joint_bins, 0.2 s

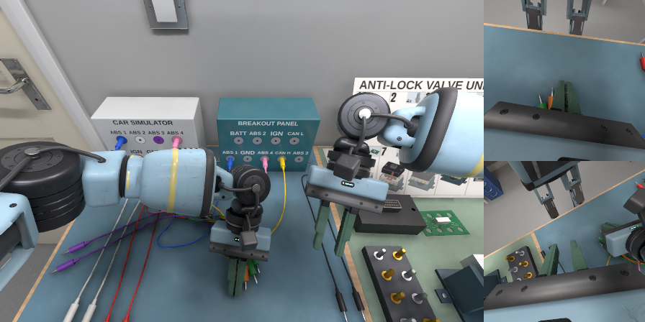R joints 112 41 -91 106 -53 93 -98, 360 -143 146, -63 21 -75, 31 95 0, 23. L joints 105 8 -105 86 -62 90 -116, 332 13 16, -65 11 -75, 17 98 0, 2. Torso joints 407. Base. Head 0 46. Camera 194 0 514, 70 0 -72, 0 -100 0

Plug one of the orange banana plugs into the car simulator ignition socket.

128 128 128 128 128 128 128 54 129 130 128 130 128 129 128 0 128 128 128 128 128 128
